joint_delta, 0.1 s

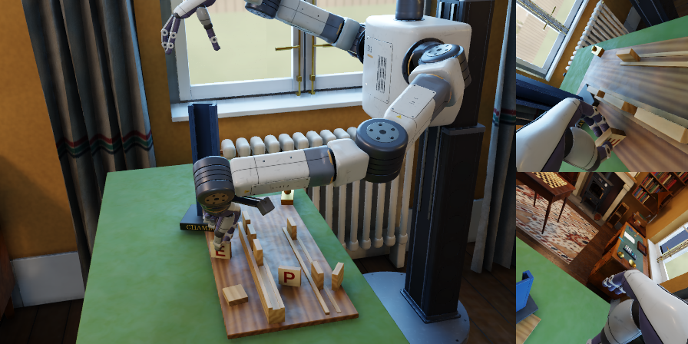R joints 114 11 -81 72 -104 92 -121, 625 6 409, 0 0 -100, 100 0 0, 96, tips 15 -12 123, 21 106 124, 4 106 125, -13 107 122, -28 104 102. L joints 68 41 -62 47 108 -92 -120, 626 332 47, 23 -11 -97, 45 89 0, 14, tips 16 -34 123, 23 -64 124, 6 -64 124, -10 -40 65, -21 -39 59. Torso joints 623. Camera 730 1266 607, -18 -90 -39, -98 21 -3

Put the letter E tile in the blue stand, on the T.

L499498500496499501496490t500498500i499502501m500502501r500500499l501500499
